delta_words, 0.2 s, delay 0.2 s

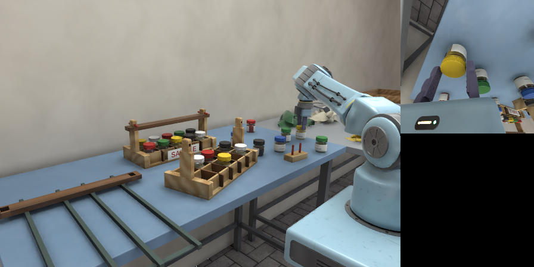R 471 317 1284, -1 100 0, 3 0 -100, 50. Base. Camera 383, 0 26 97, 100 0 0

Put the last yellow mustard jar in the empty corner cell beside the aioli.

R down 5 away 2 tipaway 0 B500500500
